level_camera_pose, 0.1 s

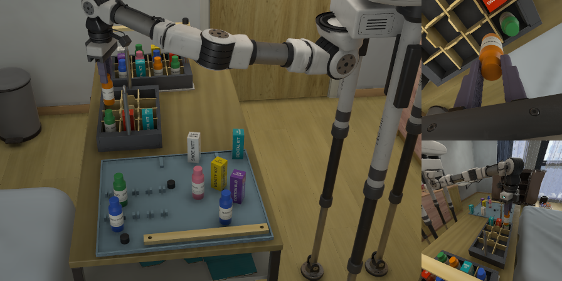R -308 755 1391, 0 100 0, -24 0 -97, 23. Base. Camera 959, 0 58 82, 100 0 0
R423689598500600500476500403023 B500500500

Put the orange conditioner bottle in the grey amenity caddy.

R422695603500600500484500401020
